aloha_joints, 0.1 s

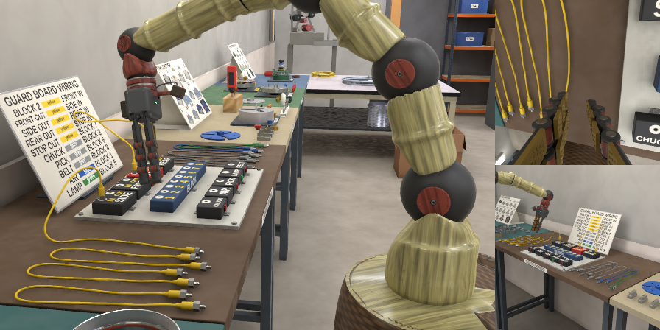R joints 38 19 19 75 14 83 -22, 521 -299 998, -6 35 -94, -35 -88 -31, 25. Torso joints 90. Base. Camera 573 812 1322, -22 -94 -27, -97 22 1
[0.663, 0.330, 0.331, 1.312, 0.241, 1.442, -0.376, 0.19, 0.090, 0.000, 0.000, 0.000]

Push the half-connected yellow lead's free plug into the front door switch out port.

[0.622, 0.412, 0.315, 1.268, 0.210, 1.584, -0.300, 0.19, 0.090, 0.000, 0.000, 0.000]
